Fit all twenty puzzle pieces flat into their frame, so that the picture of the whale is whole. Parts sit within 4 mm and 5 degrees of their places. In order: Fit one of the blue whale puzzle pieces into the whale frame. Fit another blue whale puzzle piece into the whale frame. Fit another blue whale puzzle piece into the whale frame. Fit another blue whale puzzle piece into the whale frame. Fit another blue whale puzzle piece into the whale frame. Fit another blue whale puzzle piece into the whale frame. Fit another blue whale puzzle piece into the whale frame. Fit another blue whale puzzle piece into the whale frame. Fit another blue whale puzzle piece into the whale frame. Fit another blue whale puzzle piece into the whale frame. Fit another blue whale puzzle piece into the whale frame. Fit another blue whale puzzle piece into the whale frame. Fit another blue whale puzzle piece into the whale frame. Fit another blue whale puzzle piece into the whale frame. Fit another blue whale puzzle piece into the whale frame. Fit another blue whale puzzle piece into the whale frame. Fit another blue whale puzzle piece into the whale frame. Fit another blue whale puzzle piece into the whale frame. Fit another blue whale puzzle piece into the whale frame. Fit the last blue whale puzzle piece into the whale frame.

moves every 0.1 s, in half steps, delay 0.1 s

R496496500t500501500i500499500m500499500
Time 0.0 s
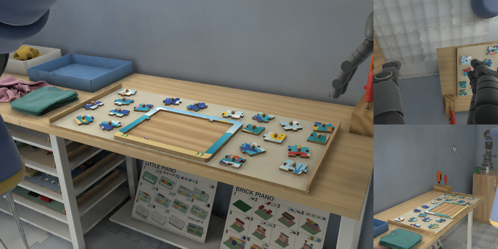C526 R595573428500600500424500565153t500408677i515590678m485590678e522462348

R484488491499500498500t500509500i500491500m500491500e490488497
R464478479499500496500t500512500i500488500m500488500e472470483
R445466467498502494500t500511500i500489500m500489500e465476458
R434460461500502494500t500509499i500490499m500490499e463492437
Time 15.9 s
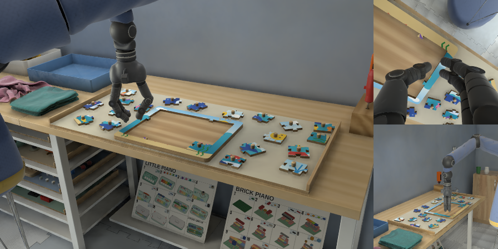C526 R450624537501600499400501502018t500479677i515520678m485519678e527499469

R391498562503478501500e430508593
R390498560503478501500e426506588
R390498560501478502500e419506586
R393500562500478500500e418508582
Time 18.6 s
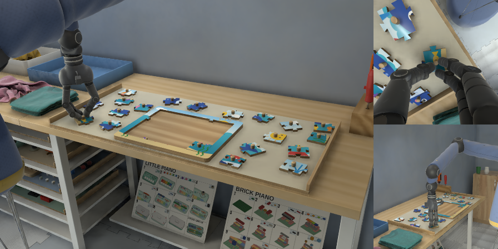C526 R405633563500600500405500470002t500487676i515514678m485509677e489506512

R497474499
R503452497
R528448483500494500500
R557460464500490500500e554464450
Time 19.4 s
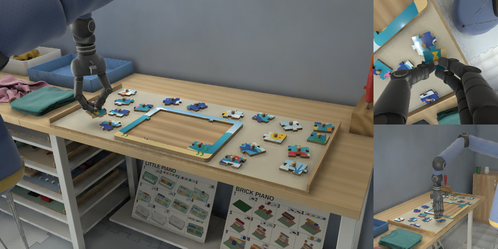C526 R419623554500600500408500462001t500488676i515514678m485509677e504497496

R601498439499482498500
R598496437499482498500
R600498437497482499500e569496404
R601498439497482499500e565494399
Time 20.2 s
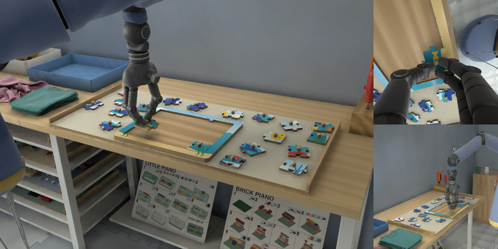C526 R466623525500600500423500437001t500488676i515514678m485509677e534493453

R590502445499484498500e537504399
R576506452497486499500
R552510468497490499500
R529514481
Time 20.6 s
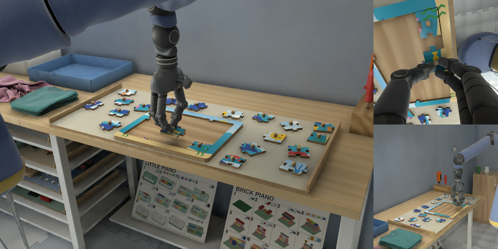C526 R486624512500600500431500428001t500488676i515514678m485509677e542494431

R512508491499498498500
hold
hold
hold
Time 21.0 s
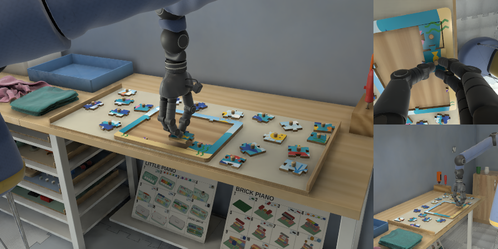C526 R491626510500600500433500426001t500488676i515514678m485509677e543496427

R498500501
R498506501
R498508501
R499508503
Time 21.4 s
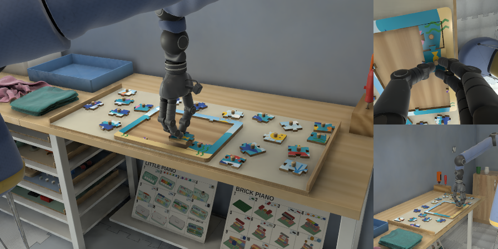C526 R491627510500600499433500426001t500488676i515514678m485509677e543496428

R499508503502502499500
R498508501
R497508499
R498506501500500500500
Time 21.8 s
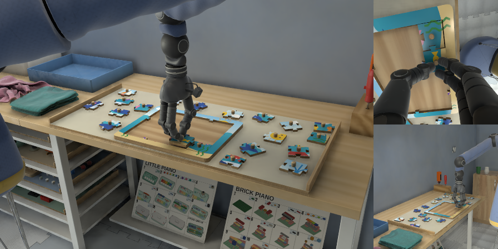C526 R491629510500600500432500427001t500488676i515514678m485509677e543498428

R498504501
R497504499
R497506499
R497506499
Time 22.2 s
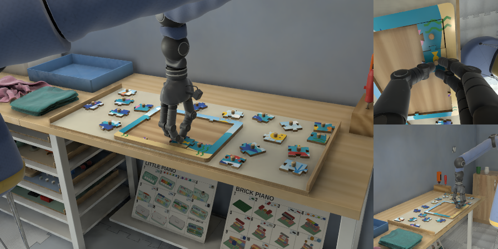C526 R491631510500600500432500427001t500488676i515514678m485509677e544499428

R498506501
hold
hold
Rt500498499i500502500m500502500
hold
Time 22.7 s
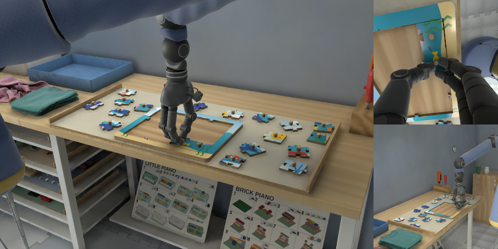C526 R491632510500600500432500427001t500488676i515514678m485509677e544500429

hold
Rt500497500i500502500m500503500
Rt500497501i500503501
Rt500498501m500503501
Rm500503501
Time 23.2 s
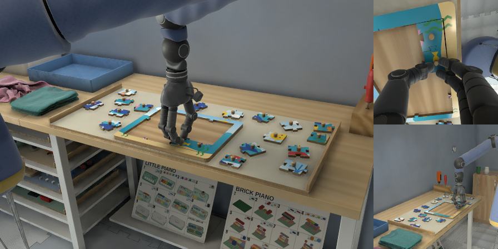C526 R491632510500600500432500427007t500484675i515515677m485512677e544500429

Rt500499501i500502501m500503501
hold
Ri500501501m500503500
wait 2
R497476499m500500501e496484495
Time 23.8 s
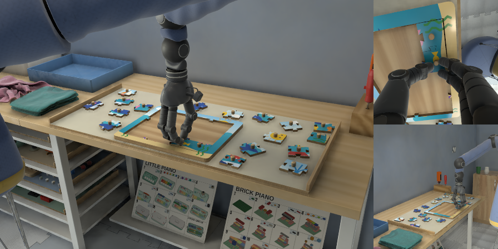C526 R491632510500600500432500427009t500484676i515515678m485516678e544500429

R500454496500496500500t500501500i500501500m500499500
R522454479500480500500t500496500i500504500m500503500
R548470458500460500500t500495500
R572484441500444500500i500503500e514496405
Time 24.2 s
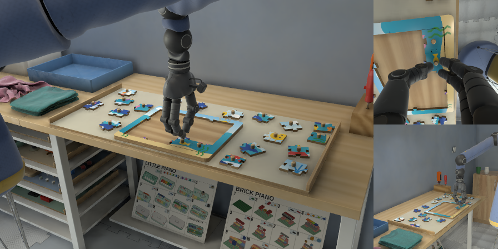C526 R495625507500600500440500420013t500483676i515518678m485517678e544495424

R584494432500436500500e511498398
R585496432499432498500e509506398
R582498433499434498500e506510402
R574504440499440498500e503512416
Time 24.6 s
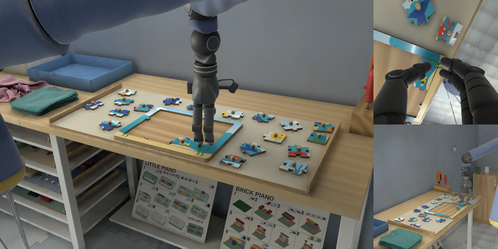C526 R513624492500600500484500401018t500479677i515520678m485520678e546495402

R562512449497450499500e503516433
R540516466497466499500e502516461
R521518481499482498500e502514482
R507510495499492498500
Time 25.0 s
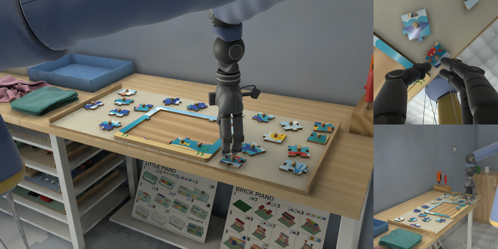C526 R525627483500600500516500401019t500479677i515520678m485520678e546497387

R499502498
hold
hold
R498504501t500504500i500495500m500496500
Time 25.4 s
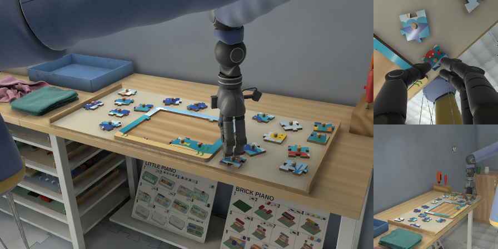C526 R525628482500600499518499402019t500479677i515520678m485520678e546498387

R499514503t500505500i500494500m500495500e507528495
R499518503t500505500e509538495
R498518501t500505500i500494500m500495500e508536493
R498512501t500505500i500494500m500495500
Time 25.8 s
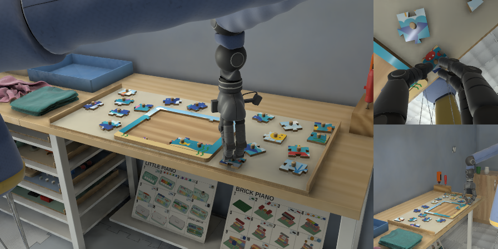C526 R526632483500600499518499402009t500484677i515514678m485515678e547502387

R498506501t500505500i500494500m500495500
Rt500499500i500499499m500495500
Rm500495500
Rt500504498i500495498m500499499
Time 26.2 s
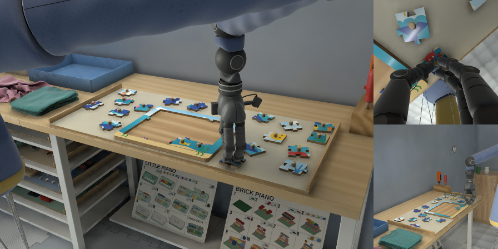C526 R526633483500600499518499402004t500485677i515513679m485510678e548504387

Rt500506498i500494498m500499499
hold
hold
R497474499
R494450502500504500500
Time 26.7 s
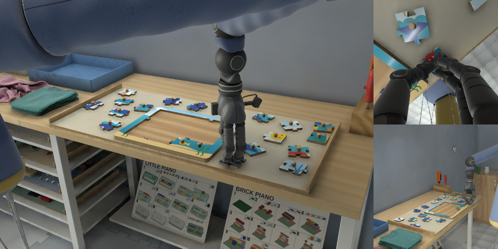C526 R526633483500600499518499402001t500487676i515513679m485508677e548505387

R485448510502524499500
R473462519502548499500e498486511
R466478523500564500500e500490528
R463488527498572501500e501498538
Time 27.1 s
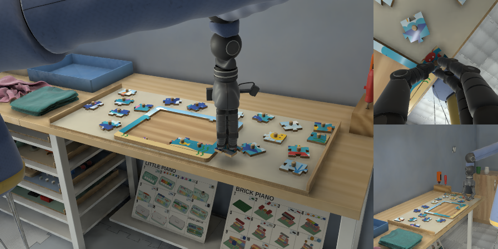C526 R522624485501600501493501400001t500487676i515513679m485508677e547501387

R461492527500574500500e502502533
R459494528500574500500e503506535
R459496528500574500500e503504535
R461496527500576500500e501504536
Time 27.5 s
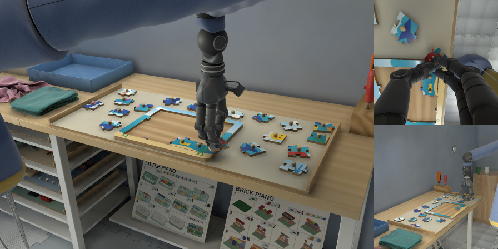C526 R514623491500600500442500419001t500487676i515513679m485508677e547500396

R461498527500576500500e501506536
R461498527500576500500e501508536
R461496527500574500500e501508536
R461496527502574499500e499510537
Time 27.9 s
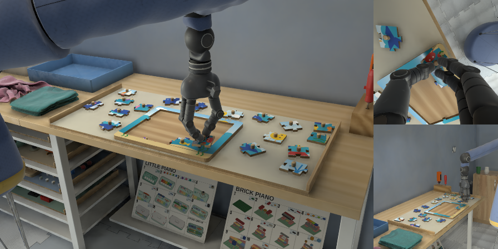C526 R506623498500600499407500463001t500487676i515513679m485508677e547500405

R459496528502576499500e499510537
R459498526501576502500e497510537
R461498527501576502500e495508538
R461498527500576500500e494500541
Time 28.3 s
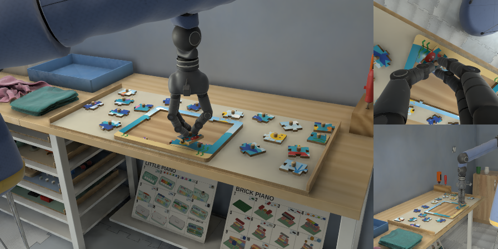C526 R498623504500600500402500519001t500487676i515513679m485508677e547501414

R461498527500574500500e487476545
R461498527500574500500e485476546
R461498527500576500500e490498542
R460502526500574500500e496514536
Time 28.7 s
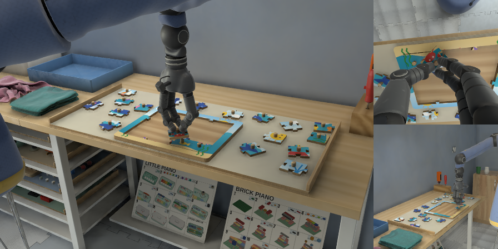C526 R490623510500600499427501569001t500487676i515513679m485508677e544497425

R464504524502568499500e496516534
R470506522502560499500e496516529
R476508515501544502500
R485510510501528502500
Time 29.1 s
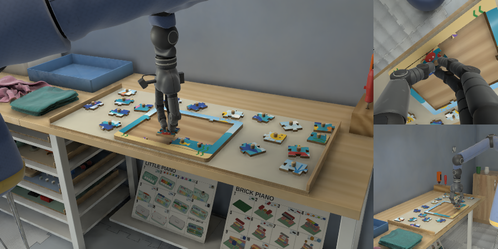C526 R483625515500600500468500595001t500487676i515513679m485508677e542499434

R491506505500514500500
hold
hold
hold
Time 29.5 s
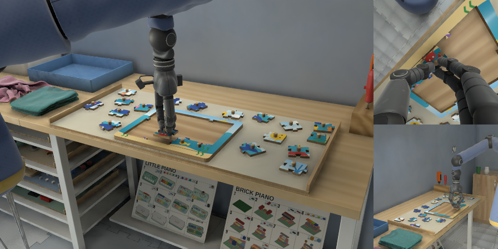C526 R482626516500600500477500597001t500487676i515513679m485508677e542501437

R497500499
R497504499500502500500
R496508500
R496508500502502499500
R496508500
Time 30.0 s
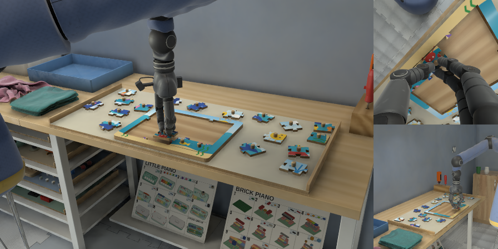C526 R482628516500600500478500597001t500487676i515513679m485508677e542502437

R497506499
R497506499
R497506499
R496506501
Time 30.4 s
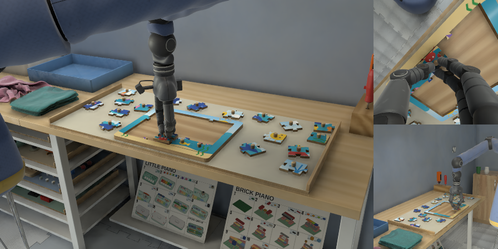C526 R482630516500600500478500598001t500487676i515513679m485508677e543504437

R496506501
R497506499
R497506499
R497504499
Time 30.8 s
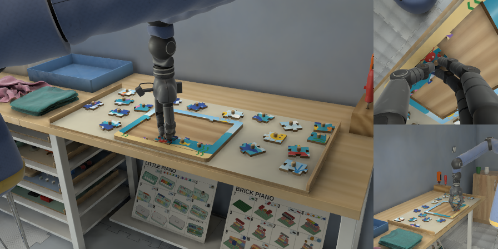C526 R482632516500600500478500598001t500487676i515513679m485508677e543505437

hold
hold
Rt500498500i500502500m500502500
hold
hold
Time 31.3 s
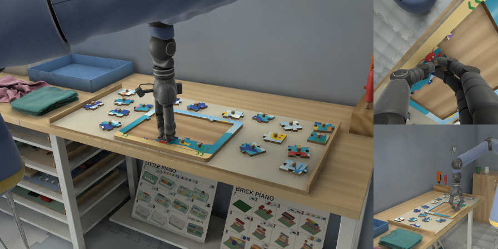C526 R482632516500600501478499598001t500487676i515512679m485508677e543506437

Rt500498500i500502500m500502500
Rm500502500
Rt500498500i500502501m500502500
hold
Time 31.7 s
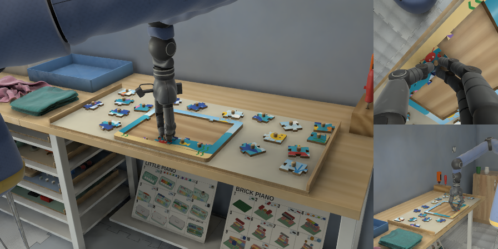C526 R482632516500600500478499598006t500485676i515514678m485511677e543506437

Rt500497500i500500501m500503500
Rt500498500i500499500
Rt500499500m500503500
Rm500503501
Rt500501500
R498496501t500497501i500506500m500505501
R498476501t500497500i500507499e497484497
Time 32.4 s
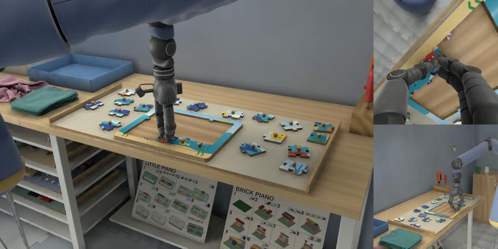C526 R482632516500600501478499598010t500482676i515514678m485516678e543506437

R494456507e492470501
R477456534499502498500i500503500
R460470569
R447486597498502501500e462496598
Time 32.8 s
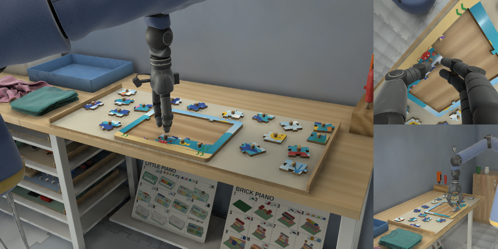C526 R479625521500600501479499598018t500479676i515520678m485519678e541501440

R441494610498504501500i500499500e452500610
R437496616e447502610
R436498614502502499500e443508605
R435498612502502499500e441510599
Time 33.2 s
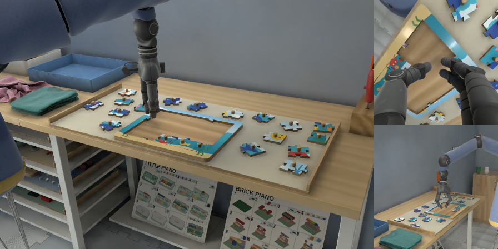C526 R467624545500600499481501598018t500479676i515520678m485520678e530500464

R437498611502504499500e436514597
R438498613e431514594
R436498614502502499500e427514589
R437498616504502499500e420514588
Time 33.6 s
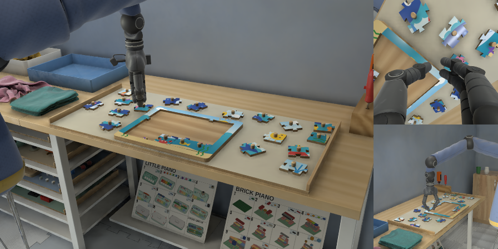C526 R454624570500600499483501599018t500479676i515520678m485520678e515502486

R438500613504504499500e414508584
R442504603e407490578
R450510589502502499500e412494567
R464516565e440512546
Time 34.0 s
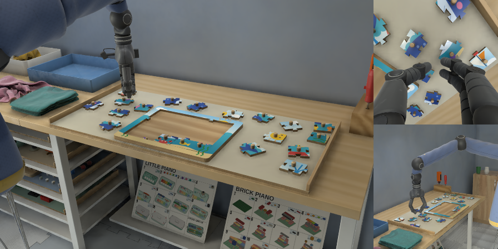C526 R441625594500600499485501599018t500479676i515520678m485520678e496502505

R481522535e469522526
R494514513
hold
hold
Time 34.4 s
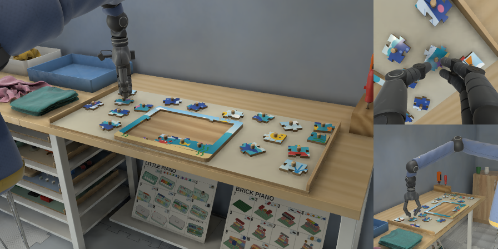C526 R437629601500600499486501599018t500479676i515520678m485520678e487504513

hold
hold
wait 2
R499500498
hold
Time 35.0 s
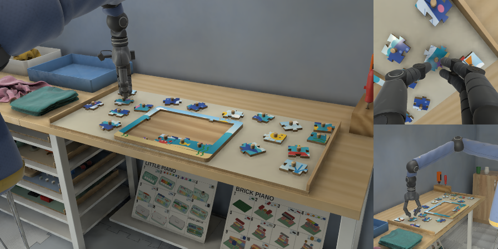C526 R437629601500600500485500599018t500479676i515520678m485520678e487504512

hold
hold
R496504501t500504500i500495500m500494500
R496512501
R496518500t500504500
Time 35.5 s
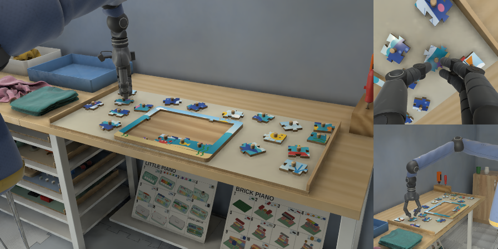C526 R437630601500600500486500599015t500481676i515518678m485518678e487504513

R496516500t500504500i500495500m500494499
R498510501t500504500i500495500m500494499
R498504501t500504500i500495500m500495500
Rt500499500i500499500m500496500
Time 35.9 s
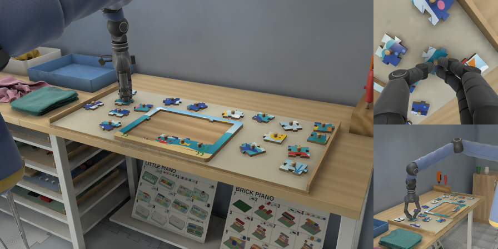C526 R437633601500600500486500599004t500485676i515513678m485511678e487507513

R497500497t500501499i500498499m500501500
Rt500504498i500497498m500499499
hold
Rt500504499i500497499
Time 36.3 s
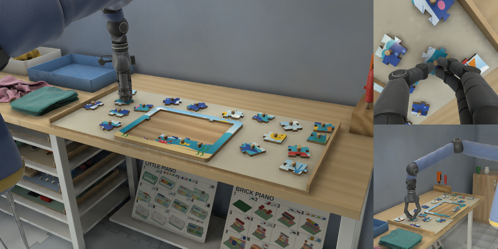C526 R437633601500600500486500599003t500485676i515512678m485509677e487507513

hold
R498494501
R498474501i500496499
R499452496500498500500
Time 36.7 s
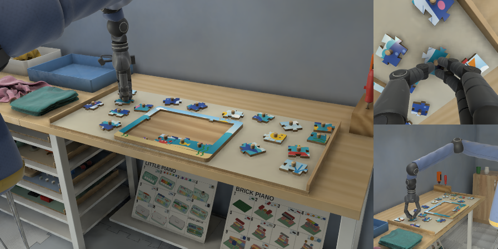C526 R437633601500600500486500599002t500486676i515513678m485508677e487507513

R506450476500478500500e514458480
R515462454500454500500e525450469
R521476437500436500500e536454461
R525488429500428500500e540460457
